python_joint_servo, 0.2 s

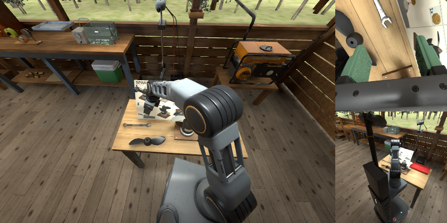R joints -48 30 93 17 42 124, 395 425 216, 4 33 -94, 100 3 5, 70. Torso joints 512. Base. Head 17 53. Camera 11 188 752, 57 18 -80, 29 -96 0
arm.servo_j([-0.836, 0.526, 1.631, 0.293, 0.728, 2.172])
arm.gripper.move(0.070)
torso.move(0.512)
base.move(0.000, 0.000, 0.000)
head.move(0.296, 0.927)

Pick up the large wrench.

arm.servo_j([-0.938, 0.715, 1.400, 0.127, 0.875, 2.288])
head.move(0.294, 0.926)
